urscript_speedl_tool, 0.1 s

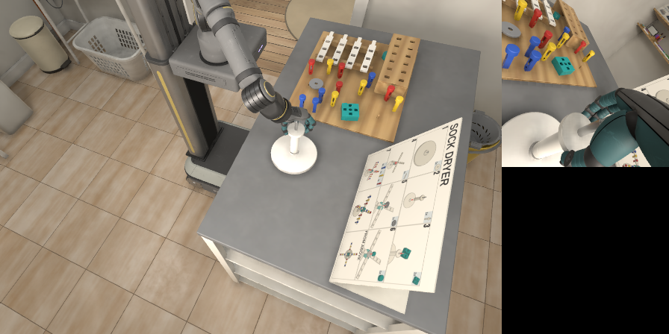R 78 727 533, 0 100 0, 97 0 23, 45, tips 13 11 104, 18 69 105, 3 68 105. Base. Camera 1717, -6 87 49, 100 7 0

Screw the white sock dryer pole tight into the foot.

speedl(in_tool([-0.002, 0.009, 0.001, 0.00, 0.01, 0.97]), a=5)
rq_move(160)
set_thumb([0.000, 0.000, 0.000])
set_index([0.000, 0.000, 0.000])
set_middle([0.000, 0.000, 0.000])
set_base([0.000, 0.000, 0.00])
